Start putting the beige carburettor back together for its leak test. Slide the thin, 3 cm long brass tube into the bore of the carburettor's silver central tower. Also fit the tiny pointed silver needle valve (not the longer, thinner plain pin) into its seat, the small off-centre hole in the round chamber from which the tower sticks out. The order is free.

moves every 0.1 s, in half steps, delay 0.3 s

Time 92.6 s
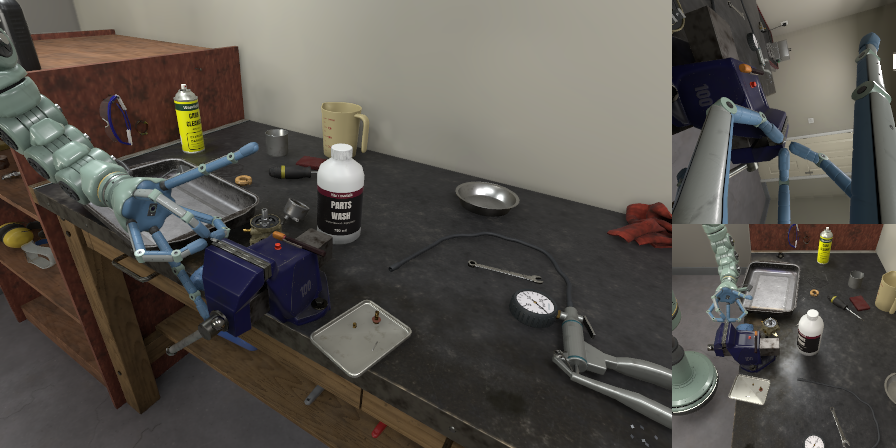C531 R460578367586510449457460419013t500488665i637456667m508510666r492510665l363456667e369524404

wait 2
R500498500t500502500i502499498m498498500r501498500l498499498
Rt500504500m497496500r503496500
Rt500504500m497496500
Rt500504500m497496500r503496500
Rm497496500r503496500
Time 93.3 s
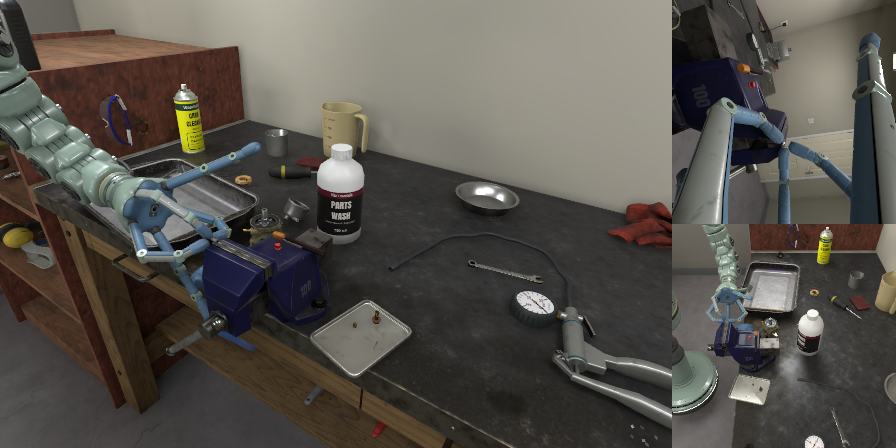C531 R461578367586510450457460419008t500490665i638455666m506508666r494509665l362455666e369523404

Rt500503500m497495499
Rt500503500r504495499
Rt500499500m499498498r501498499
Rt500501499i498501502m497496497r503496498l503501502
Ri495502505l505502505
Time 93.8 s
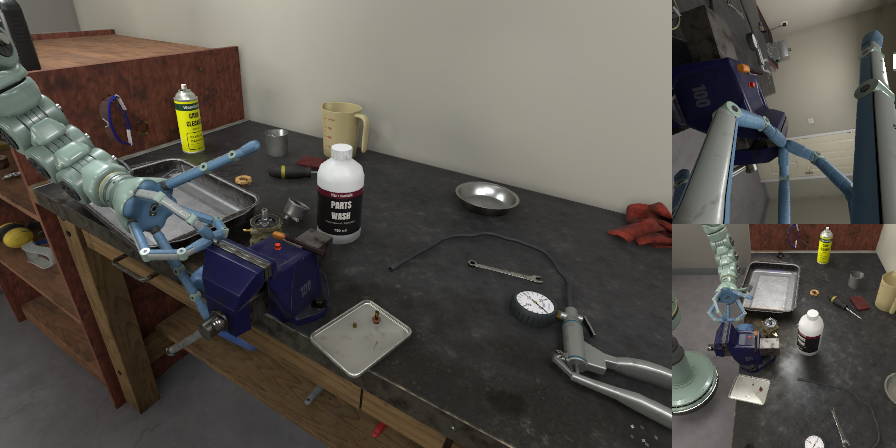C531 R461578367586510450457460419000t500495665i638455666m504506667r496506667l361455665e369523404

Ri494502506r503496498l506502505
Ri495502504l502501502
Ri496501503l501500501
Rl499500499
Ri505498495r502497498l499500499
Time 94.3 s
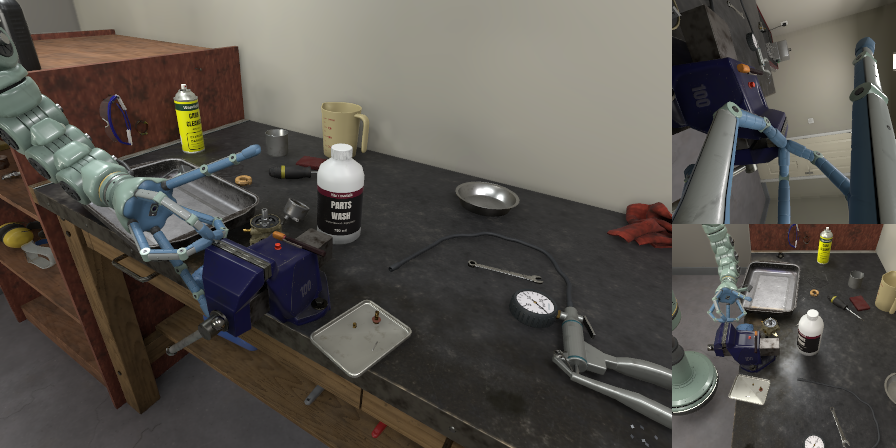C531 R461578367586510450457460419000t500495665i632457672m504506667r496506667l371458674e369523404

Rt500497500i505498496m500500498r500500498l496499496
Rt500493501i514495487m502503499r498503499l492497493
Rt500493501i513496489m503505499r497504499l492497493
Ri510497491
Rt500498500i505498495
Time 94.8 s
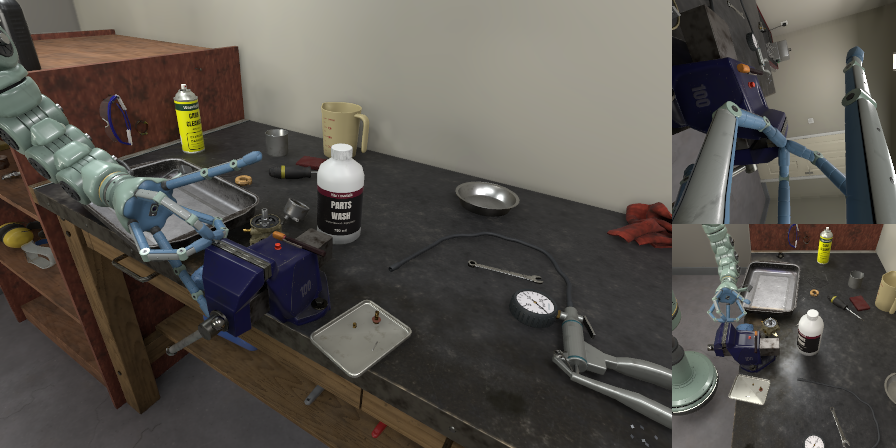C531 R461578367586510450457460419002t500494665i627459676m505506666r495507666l368457672e369523404

hold
hold
R499500502
R496498502
R491490506
